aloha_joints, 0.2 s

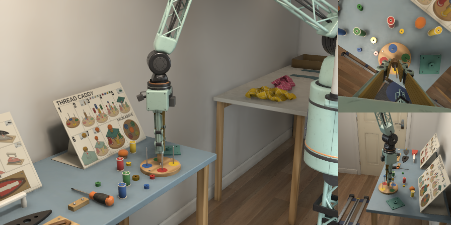R joints -45 52 108 0 20 -164, 550 530 96, 0 0 -100, 48 -88 0, 23. Torso joints 306. Base. Camera -423 1753 713, 58 -76 -29, -80 -60 -1
[-0.794, 0.906, 1.883, 0.005, 0.356, -2.857, 0.13, 0.306, 0.000, 0.000, 0.000]

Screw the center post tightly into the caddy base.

[-0.794, 0.912, 1.881, 0.005, 0.352, -2.857, 0.00, 0.306, 0.000, 0.000, 0.000]
